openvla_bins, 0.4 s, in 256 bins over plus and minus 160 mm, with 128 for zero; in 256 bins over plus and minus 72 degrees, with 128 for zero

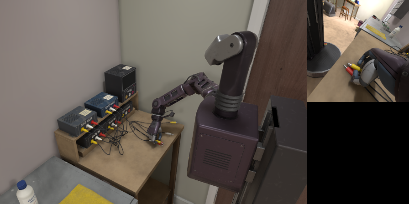R 25 217 1203, 18 90 39, -52 43 -74, 10, tips 15 23 91, 15 56 92, 5 36 62, -8 34 56, -18 32 50. Base. Camera 1619, 3 -86 -51

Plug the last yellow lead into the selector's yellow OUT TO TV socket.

128 133 130 128 128 128 31 128 128 128 128 128 128 128 128 128 128 128 128 128 128 128 128 128 128
